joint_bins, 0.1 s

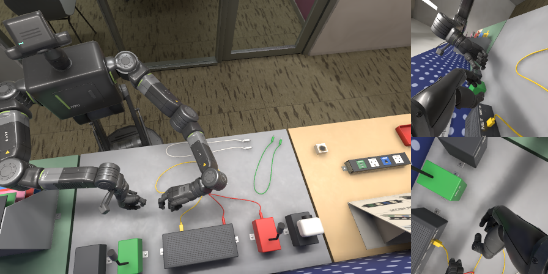R joints 93 5 -88 76 -107 79 3, 570 103 918, 43 65 -63, -8 -67 -74, 8, tips 18 30 106, 18 64 108, 6 43 74, -10 40 66, -21 39 60. L joints 74 29 -36 44 -76 97 73, 614 218 937, 27 -40 -87, 38 88 -29, 24, tips 16 -47 122, 21 -85 125, 4 -86 126, -9 -32 68, -18 -29 72. Torso joints 245. Base. Camera 798 262 1851, -41 18 -90, 37 93 2

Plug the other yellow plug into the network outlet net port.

128 128 128 128 128 128 128 22 128 128 128 128 128 128 128 128 128 128 128 128 128 128 128 131 128 124 127 124 133 116 64 128 128 128 128 128 128 128 128 128 128 128 128 128 128 127 128 128 128 128
